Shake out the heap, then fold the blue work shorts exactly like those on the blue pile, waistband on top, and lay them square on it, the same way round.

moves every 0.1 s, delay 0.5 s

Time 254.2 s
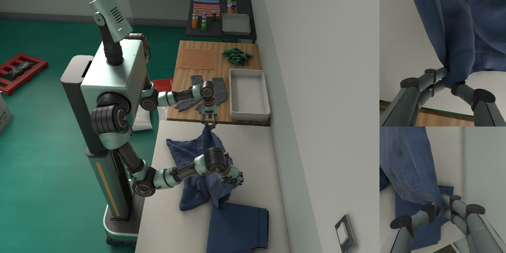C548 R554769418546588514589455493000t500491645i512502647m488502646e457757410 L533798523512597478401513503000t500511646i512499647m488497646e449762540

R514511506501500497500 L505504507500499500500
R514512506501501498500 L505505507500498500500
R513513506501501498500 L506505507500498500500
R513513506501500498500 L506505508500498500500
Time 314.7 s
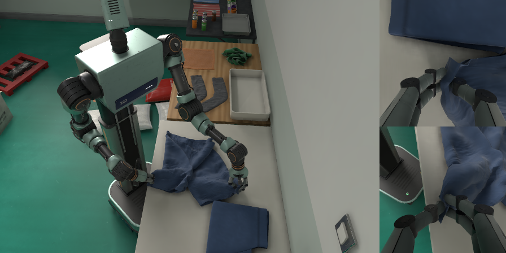C548 R452815447538586534592466482000t500496644i512509646m488509646e375758485 L566816438516597480402517505000t500512646i512499647m488499647e504750508

L505498500499500499500t500483492i500514493m500513493
R499498500 L505498500499500498500t500480490i500516491m500515492
L505498501t500477488i500519490m500517490
L505498501499500498500t500474485i500521487m500520488
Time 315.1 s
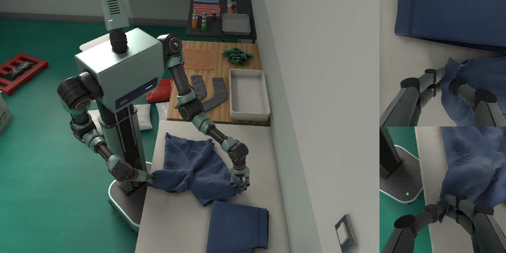C548 R452815447538586534592466482000t500496644i512510646m488509646e375758485 L568815438518596479402520505000t500512646i512499647m488499647e504750509

L506498501t500471483i500523486m500522487
L506499501t500470482i500524485m500523486
L506499501499500498500
L506499501
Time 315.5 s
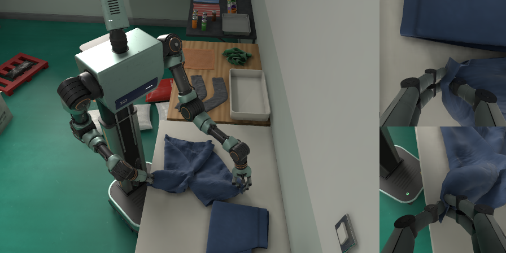C548 R452814447538586534592466482000t500496644i512510646m488509646e375758485 L571815438520596478402521505000t500512646i512499647m488499647e506749509

R498498501 L506498501
L506498501499499498500
L505498501
L503499501500500499500
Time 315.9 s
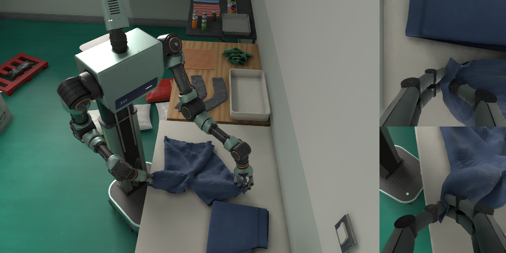C548 R452814447538586534592466482000t500497644i512510646m488509646e375758485 L573815438521595477403522505000t500512645i512499647m488500646e507749509

hold
hold
hold
hold
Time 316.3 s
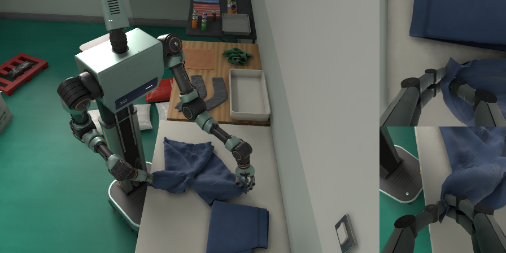C548 R452814447539586534592466482000t500497644i512510646m488509646e375757485 L575815438523594476403524504000t500512645i512499647m488500646e508748509

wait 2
R498499500 L501497501
R498497500 L501496501
R498496501 L502494502
R497495501 L502493503
R497495501 L502493503
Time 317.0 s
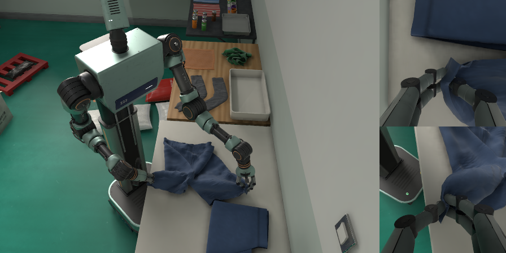C548 R452814447539586534592466482000t500497644i512510646m488509646e375757485 L576815438523594476403525504000t500512645i512499647m488500646e508748509

R498495501 L502493503
R498495501 L502493503
R498494501 L502493503
R497494501 L503493503
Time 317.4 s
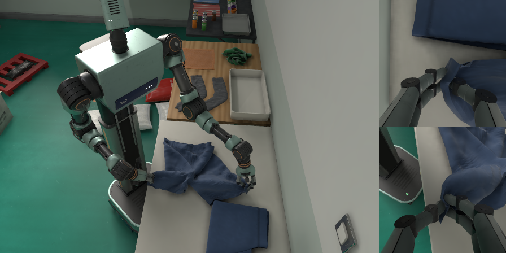C548 R452813447539586534592466482000t500497644i512510646m488509646e375758485 L576814438523594476403525504000t500512645i512499647m488500646e508748509

R497495501 L503493503
R497495501 L503493503
R497495501 L503494503
R497495501 L504494503
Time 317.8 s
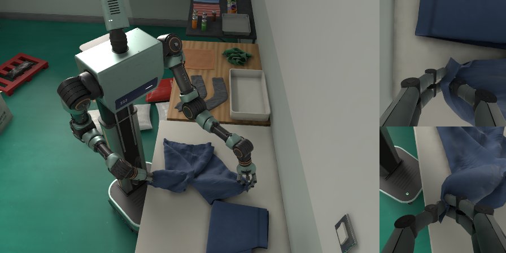C548 R452811447539586534592466482000t500497644i512510646m488509646e375757485 L576811439523594476403525504000t500512645i512499647m488500646e508749510

R498495501 L504493503
R498495501 L504493503
R497495501 L504494503
R497496501 L504494504
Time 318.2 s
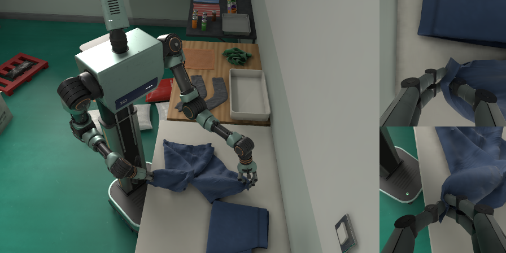C548 R452809447539586533592465482000t500497644i512510646m488509646e375757486 L577809440523594476403525504000t500512645i512499647m488500646e508749511

R497496501 L505493504
R497495501 L505494503
R497496501 L506494502499500498500
R497496501 L506494503499500497500
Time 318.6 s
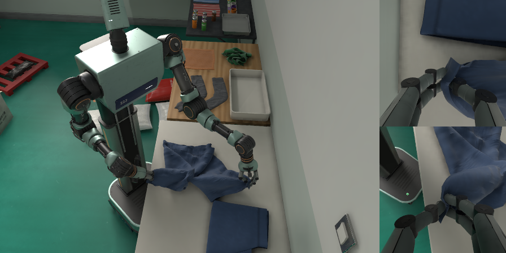C548 R452807447539586534592466482000t500497644i512510646m488509646e375757486 L578807441523594476403524504000t500512645i512499647m488500646e509749512

R496496501 L506495504499500497500
R496496501t500525483 L507495503499500497500
R496497501 L508495503499500496500
R497497500 L508495503499500496500
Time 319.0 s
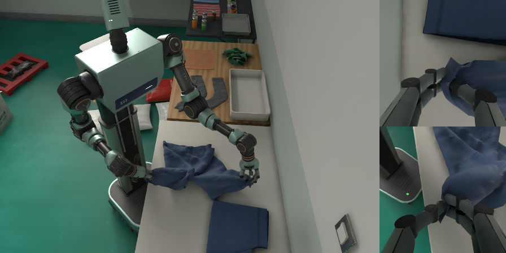C548 R452805447539586533592465482000t500497643i512510646m488509646e375757486 L579805442523594476403524504000t500512645i512499647m488500646e510749512

R496497500 L508495503498500496500
R496497501 L508495503
L508495503499500496500
R495498501 L509495502499501496500
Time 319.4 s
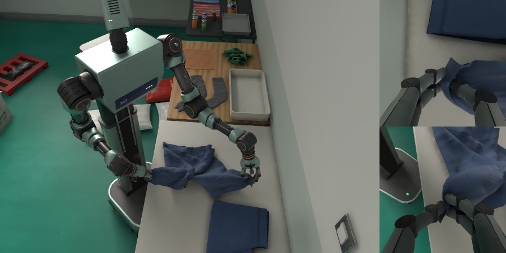C548 R452804447539586533592465482000t500497643i512511647m488510646e375757486 L581804443525593475404527504000t500512645i512499647m488500646e510750514

R495497501i500476487 L509496502499501496500
L510496503499500496500
R495498501 L510496503498500496500
R495498501 L510496503498500496500
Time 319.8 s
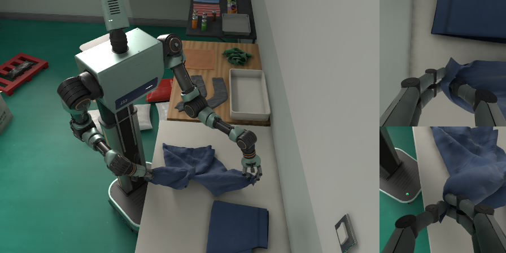C548 R452803447539586533592465482000t500498643i512511647m488510646e375757486 L583803444528592473405530503000t500512645i512500647m488500646e510750515

R494498501 L510495502499500496500
L510495502499500496500t500469481
R494499501 L510496502499500496500
R494499501 L511496502499500496500
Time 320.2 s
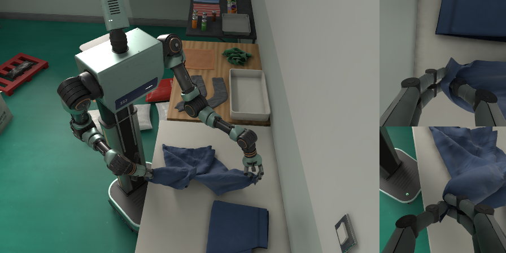C548 R452802447539586533592465482000t500499643i512511647m488511646e375757486 L585802444530591472406533503000t500513645i512500647m488501646e510751516

L512496502499501496500
R499500501500500500500 L498498500500500499500
R499500501
hold
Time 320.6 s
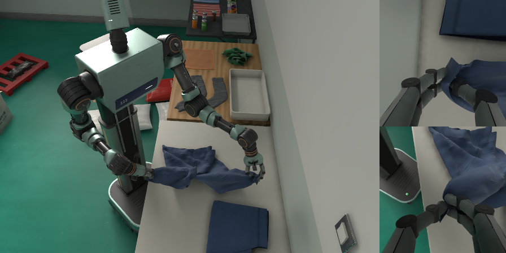C548 R453802446540586533592465482000t500499643i512511647m488512646e375757485 L587802444533590470406535503000t500513645i512500647m488501646e511751517

Ri500477488
hold
hold
hold
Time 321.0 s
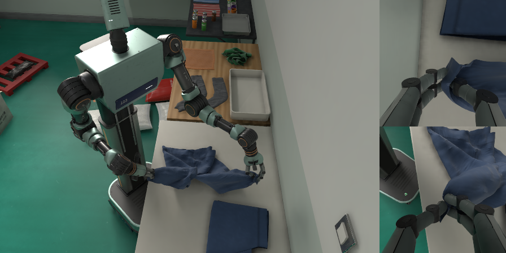C548 R454802446541585533591464481000t500499643i512511646m488512646e376758485 L586802444532590469406535503000t500513645i512500646m488501646e511751518

L503497501
hold
hold
hold
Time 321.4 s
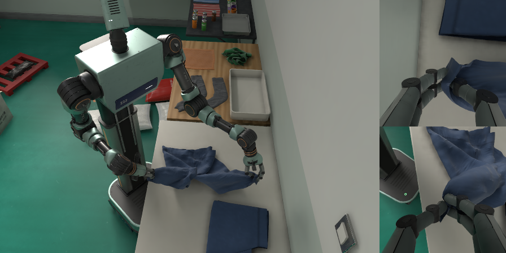C548 R454802446541585533591464481000t500499643i512511646m488512646e376758485 L586802444533590470406535503000t500513645i512500646m488501646e510751518

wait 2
R496502502 L498499504501500498500
R496506503 L493500508502500500500
R496508503 L491503510502500501500
R497509503 L490504511502499502500
R498510503 L489507511503499503500
R499511503 L489509511503499504500t500469482
R500512502 L491510510502499504500
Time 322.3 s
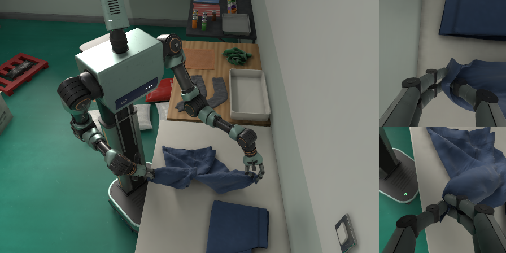C548 R454802446541585533591464481000t500499643i512511646m488512646e376758486 L586802445533590470407535503000t500513645i512500646m488501646e509752518

R500514502 L491513510502498503500
R500515502500499501500 L491515510501497502500
R500516502 L491517509501497502500t500471484i500521487m500519488
R501516502 L493517508500497502500t500476488i500517490m500515491
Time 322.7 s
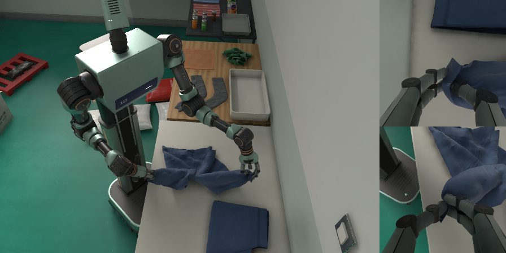C548 R453806447540585533592464481000t500499643i512510646m488512646e376757487 L581805449529592473405531504000t500513645i512500646m488501646e507754520

R501515502 L494518507500498502500t500482492i500512493m500511494
R501514502500500501500 L496518506500498501500t500484493i500511494m500509495
R501513502 L497516504500498501500
R501512502 L497516503500498501500
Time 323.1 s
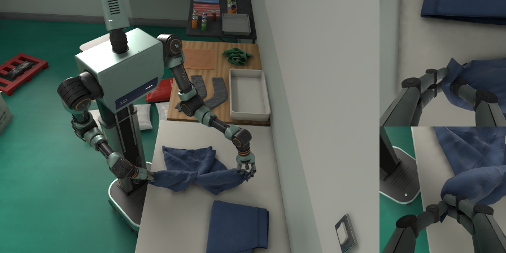C548 R454812448539586534592465482000t500499643i512510646m488512646e377757487 L577810453526594476404527501000t500513645i512500646m488501646e505755522

R500511501 L499514503500498501500
L499508502
R499502500
hold
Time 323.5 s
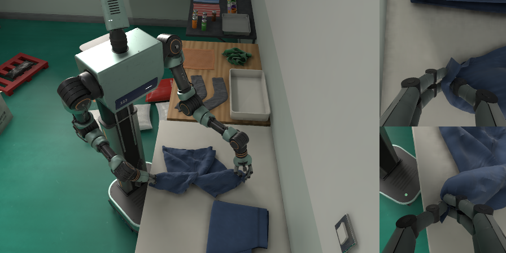C548 R454819449538586534592466482000t500499643i512509646m488511646e378758487 L575818456524594478403524498000t500513645i512500647m488501646e504756524

hold
hold
hold
R499499501
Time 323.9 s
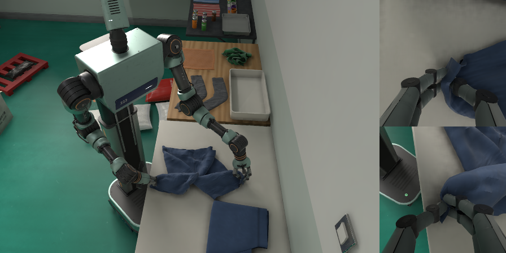C548 R455824449538586534592466482000t500499643i512509646m488512646e379758486 L575824457523595478403523496000t500513645i512500647m488500646e504756524

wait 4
Rt500519487i500481490m500479490 Lt500487494i500508495m500507496
Rt500504495i500493495m500491495 Lt500496497i500497498m500495498
Rt500485502i500507500m500505500 Lt500506500i500483500m500482500
Rt500478503i500513501m500511501 Lt500511501i500480501m500479501
Rt500477503i500515502m500513501 Lt500512501i500480500m500480501
Rt500486502i500510501m500509501 Li500489500m500490501
Rt500496500i500504500m500503500 Lt500502500i500496500
Rt500501500
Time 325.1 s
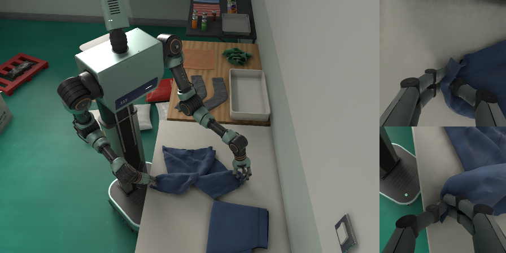C548 R455824449538586534592466482000t500499643i512509646m488511646e379758487 L575824457523595478403523496000t500512645i512498646m488499646e504756524

Ri500499500
hold
hold
hold
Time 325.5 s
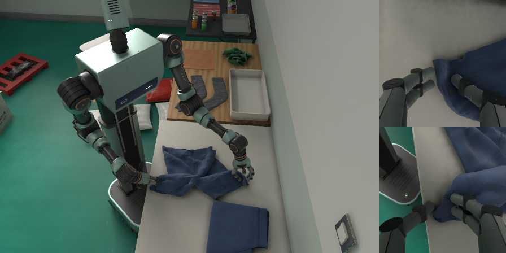C548 R455824449538586534592466482029t500476645i512522647m488522647e379758487 L575824457523595478403523496028t500523645i512478646m488478647e504756524

hold
hold
hold
hold
L499499501
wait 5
R496488500t500492500i500508500m500507500 L499487501t500508500i500492500m500493500
R494477498 L499476501
R494474497 L499473500
R495477496500500501500m500503500 L498477500i500497500
R498482495500502501500 L498482500500503501500
R501486492501504502500 L497486501500506502500
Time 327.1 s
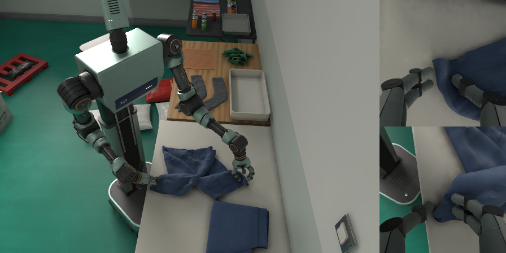C548 R455824449538586534592466482029t500477645i512522646m488523647e379758487 L575824457523595478403523496028t500523645i512478647m488477647e504756524

R504489490502505502500 L494488501500508503500
R507490487502506503500 L490489501501509504500
R510491484502507503500 L485489501501510504500
R513491481502508503500 L480489501500511504500
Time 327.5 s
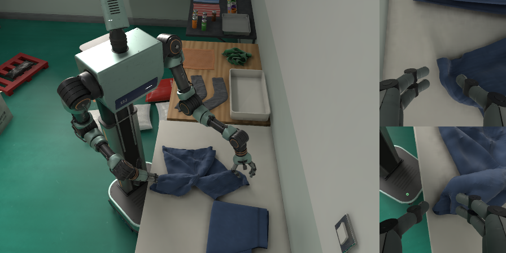C548 R453814448538586534593467482043t500469645i512529647m488529647e377757486 L574815457523595478403523496043t500531645i512470647m488471647e504756525

R517492479501508503500 L476491501500512504500
R520492477501509503500 L474491501500512504500
R521494476502509504500 L473493501501512504500
R522496476502508504500 L472495501501512505500
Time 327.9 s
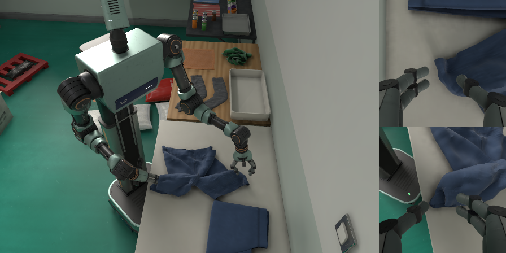C548 R455809444537587533592470475044t500469645i512530647m488529647e378759482 L572809457517596477402519506043t500531645i512470647m488471647e505756526

R522497476502508503500 L473497501500512504500
R522498477501508503500 L474498502499511504500
R522499478500508503500 L475499502499510504500
R524499478500507503500 L475499502499509504500
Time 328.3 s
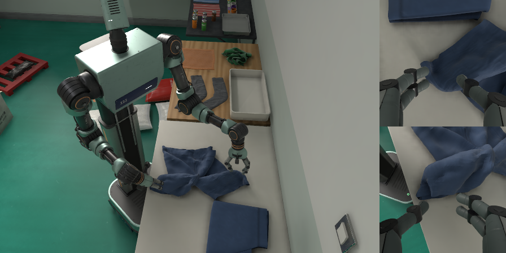C548 R462806434537588530589475463044t500469645i512530647m488529647e386762474 L562806457508596475404514523043t500531645i512470647m488470647e502758528

R525499478500507503500 L475499502498509503500
R526499479500507503500 L475500502498508503500
R526499480500507503500 L476500502498508503500
R525498480500506503500 L476499502499508503500
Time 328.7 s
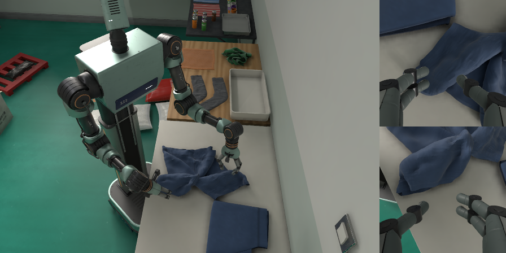C548 R472805424535589529586482451044t500469645i512530647m488529647e396763464 L551804457497597474409508540043t500531645i512470647m488470647e497759528

R524499481500506502500 L478499502499507503500
R525499481500506502500 L478500502499507503500
R524499483500505502500 L479500502499507503500
R524499484500505502500 L479500502499506503500
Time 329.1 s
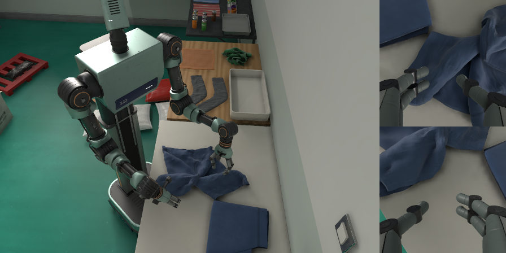C548 R483805414534591525581486443044t500469645i512530647m488529647e408762456 L540804458489596473414505551043t500531645i512470647m488470647e491761530

R523499485500505502500 L480499502499506502500
R522499485499505502500 L481499502499506502500
R521499485499504502500 L481500502499506503500
R520499487500504501500 L483500502499505502500
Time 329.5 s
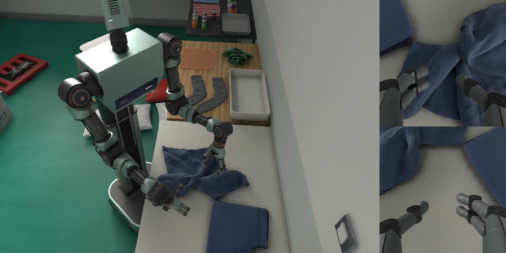C548 R494805406532592523576490435044t500469645i512530647m488529647e418758448 L530804458482595473420502560043t500531645i512470647m488470647e485762530

R512499492 L490500501499503501500
R504499498500501500500 L496499501
hold
L499499501
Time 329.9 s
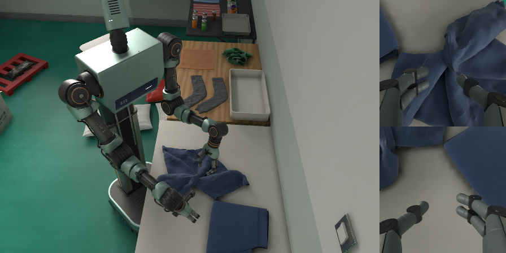C548 R504805398530593521571493430044t500469645i512530647m488529647e428752440 L521805459476594474426501568043t500531645i512470647m488470647e479762530

hold
B500498503
B500495509
B499492517
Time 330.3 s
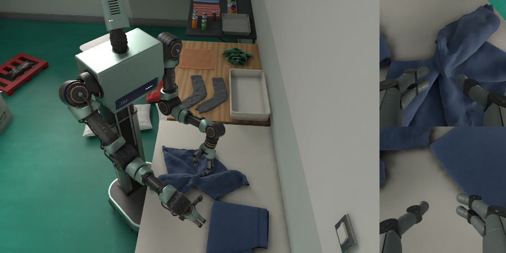C548 R510805395530593520569494428044t500469645i512530647m488529647e433748436 L517805459473593474430500571043t500531645i512470647m488470647e476762530

R498499500 B499489524
B499485529
B499481536
B498479542
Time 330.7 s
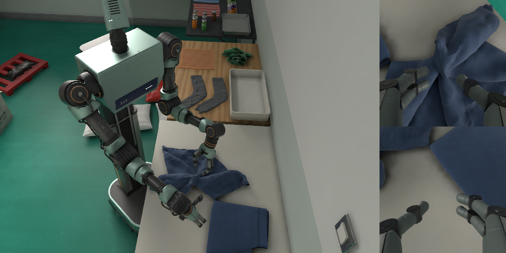C548 R511805395530593520569494428044t500469645i512530647m488529647e433748436 L517805459473593474429500571043t500531645i512470647m488470647e476762530

B498477548
B498474553
B499471559
B499468563
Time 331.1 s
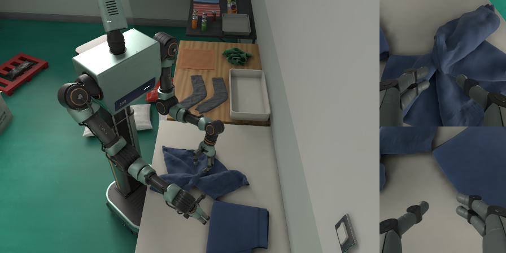C548 R515805398528593522573494432044t500469645i512530647m488529647e435748433 L517805463475593472425500566043t500531645i512470647m488470647e471762530

B499465569
B498464572
B499462577
B499460580
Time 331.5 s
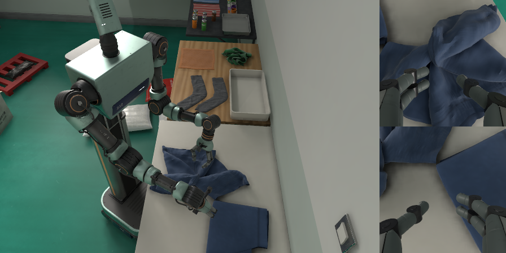C548 R523805405525593526582494443044t500469645i512530647m488529647e438748429 L516805470479593469416500555043t500531645i512470647m488470647e461762530

B499459582
B499459583
B499458585
B499457586
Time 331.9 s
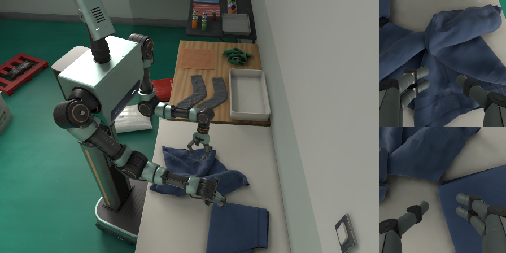C548 R533805417519593530592494461044t500469645i512530647m488529647e445748424 L513805479486593465407500537043t500531645i512470647m488470647e447762528

B499458584
B499458585
B499458585
B499459584
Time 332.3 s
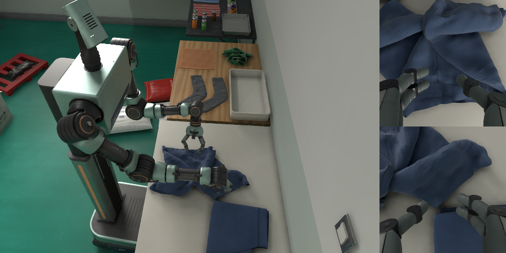C548 R541805434511593534599494484044t500469645i512530647m488529647e454748420 L507805489495593463401500513043t500531645i512470647m488470647e432762521

B499460581
B499460580
B498462575
B498464572
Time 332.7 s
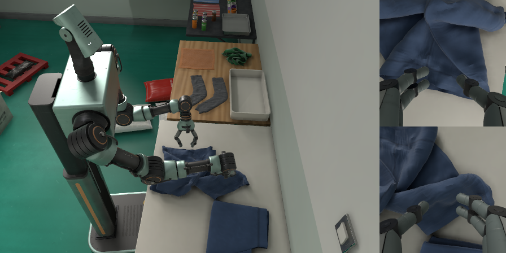C548 R545805454502593536599494510044t500469645i512530647m488529647e465748418 L498805498505593463401500488043t500531645i512470647m488470647e417762510

B499466569
B499468565
B499470560
B498473554
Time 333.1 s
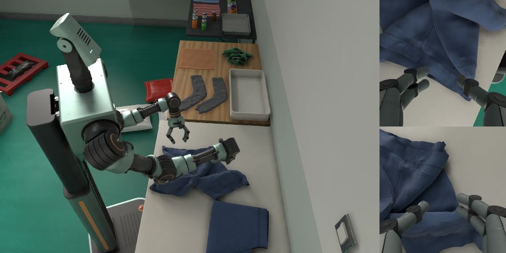C548 R544805473493593535594494534044t500469645i512530647m488529647e476748418 L488805505514593465407500464043t500531645i512470647m488470647e406762496

B499476549
B499479544
B499482536
B498485530
